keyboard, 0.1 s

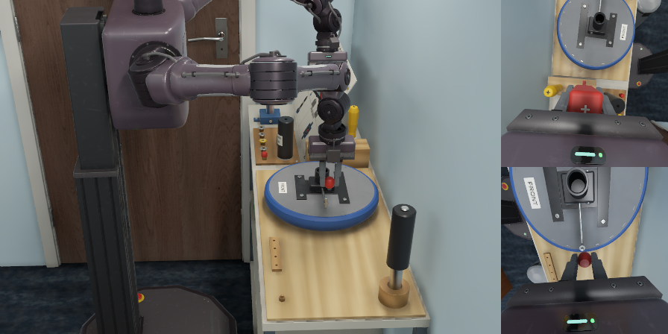R 197 876 1464, 0 100 0, 100 0 2, 25. L 222 787 1820, 1 94 -34, -100 0 -3, 42. Base. Camera 1035, 0 50 87, 100 0 0

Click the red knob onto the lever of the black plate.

R> a1 f7 x24 L> f6 x10
